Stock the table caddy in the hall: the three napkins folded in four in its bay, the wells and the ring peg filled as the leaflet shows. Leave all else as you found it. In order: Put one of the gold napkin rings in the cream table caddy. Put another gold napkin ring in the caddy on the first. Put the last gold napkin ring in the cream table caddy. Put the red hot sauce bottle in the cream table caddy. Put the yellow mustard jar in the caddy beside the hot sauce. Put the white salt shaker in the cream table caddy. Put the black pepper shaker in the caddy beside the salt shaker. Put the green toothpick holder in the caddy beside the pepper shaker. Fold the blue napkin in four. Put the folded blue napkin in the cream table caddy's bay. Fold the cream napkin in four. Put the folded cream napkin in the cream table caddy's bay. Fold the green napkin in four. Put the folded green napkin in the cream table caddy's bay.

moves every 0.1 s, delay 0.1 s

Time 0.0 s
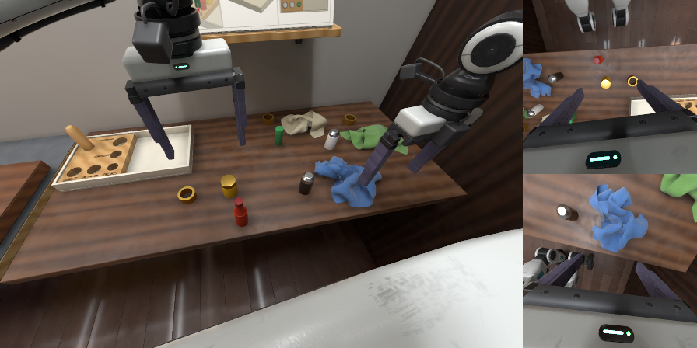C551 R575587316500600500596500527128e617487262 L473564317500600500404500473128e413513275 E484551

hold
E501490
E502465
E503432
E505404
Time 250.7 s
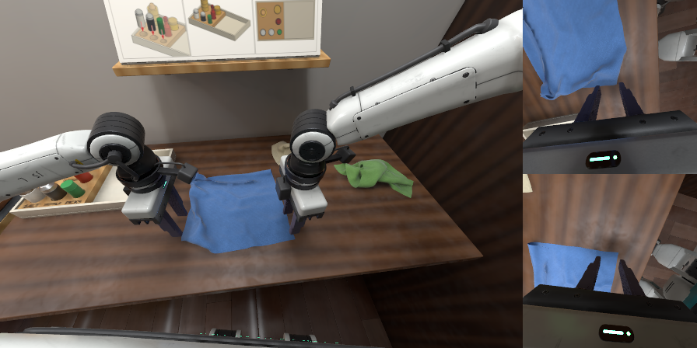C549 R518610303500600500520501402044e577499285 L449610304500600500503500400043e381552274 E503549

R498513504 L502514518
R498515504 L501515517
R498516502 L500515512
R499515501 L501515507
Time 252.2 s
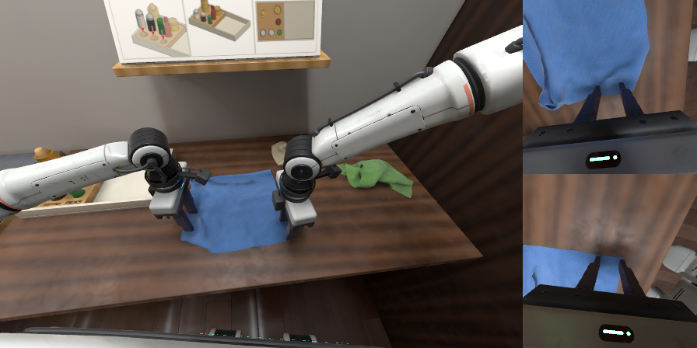C549 R517622305500600500521500402044e572506290 L450622312500600500503500400043e384557276 E503549

R500504500 L500504500
R500504500 L500504500
R500504500500500500495 L500505500500500500495
R500504500 L500505499
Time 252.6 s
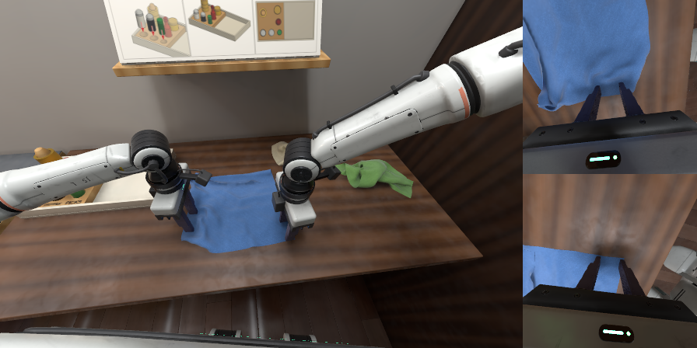C549 R517624305500600500521500402044e572507290 L450624312500600500503500400043e384557276 E503549

R500505500500500500494 L500506499499500500495
L500505499
hold
R501504500 L499505499
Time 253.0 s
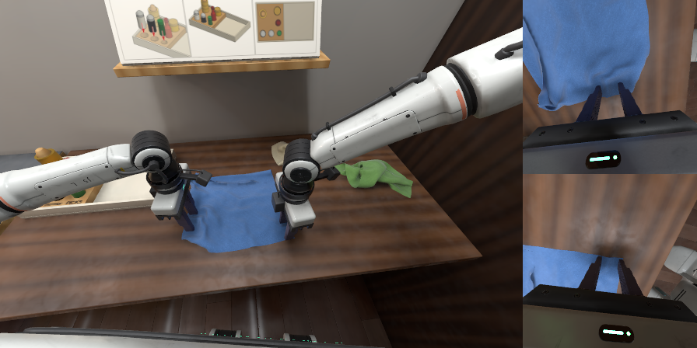C549 R517624305500600500521500402038e572507291 L450624312500600500503500400039e384558276 E503549

R501504500500500500494 L499505499499500500494
hold
R500503500
hold
R500503500500500500495 L499504499499500500494
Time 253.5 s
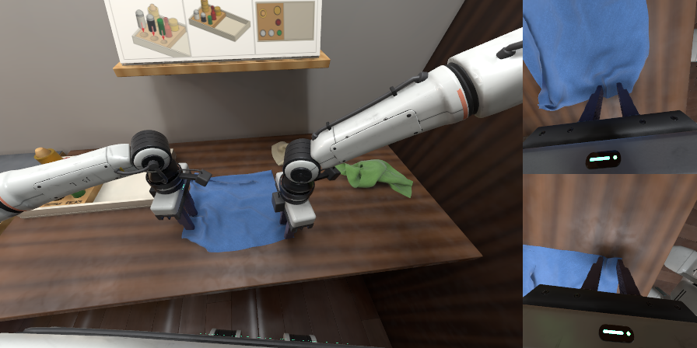C549 R517624305500600500521500402032e572507291 L450624312500600500503500400033e384557276 E503549

R501504500
hold
L499505499
R501503500500500499494 L499505499499500500494
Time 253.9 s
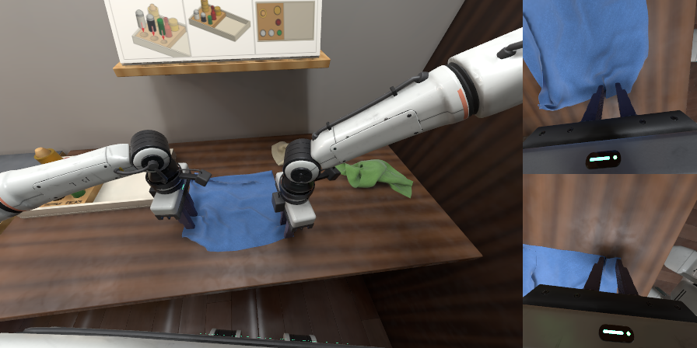C549 R517624305500600500521500402028e572507291 L450624312500600500503500400027e384557276 E503549

hold
R500504501
hold
R500504501500500500494 L499505498499500501494
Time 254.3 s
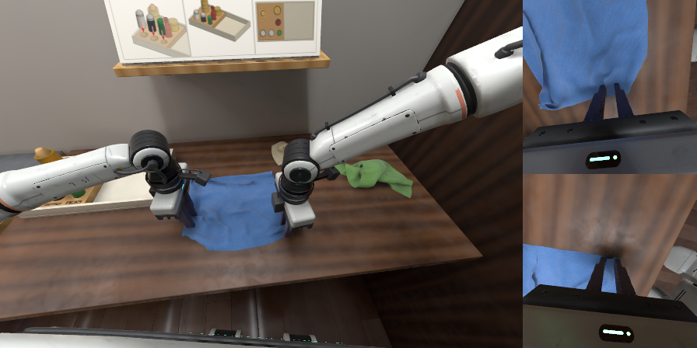C549 R517624305500600500521500402022e572507291 L450624312500600501503501400022e384557276 E503549

hold
R501503500
hold
R501504500500500500494 L500506498499500500495
hold
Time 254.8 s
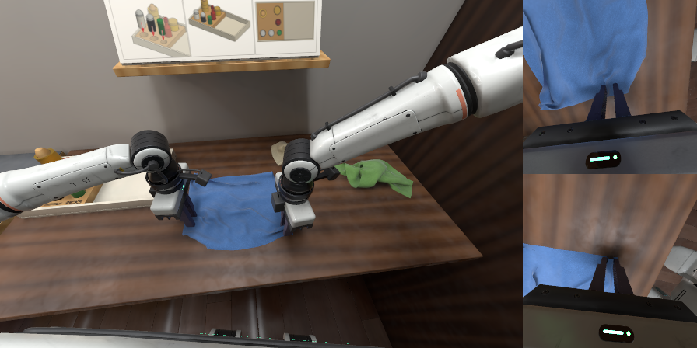C549 R517624305500600500521500402012e572507291 L450624312500600501503501400012e384557276 E503549

L499505499
hold
R500504500499500500496 L499506498499500500496
hold
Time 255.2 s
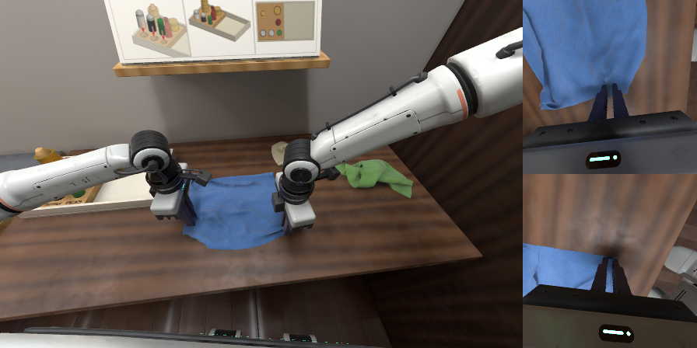C549 R517624305500600500521500402011e572507291 L450624312500600501503501400007e384557276 E503549

R501503500500500500504
L499505498
R501504500500500500490
L499505498499499501495
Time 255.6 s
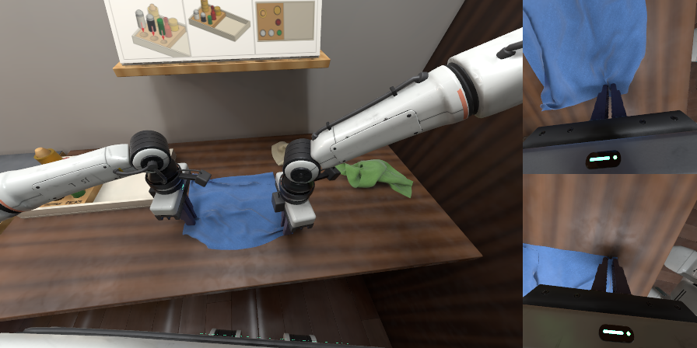C549 R517624305500600500521500402011e572507290 L450624312500600501503501400006e384557275 E503549

hold
hold
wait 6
R501503500 L500503498
R501501500 L500499498498501500500
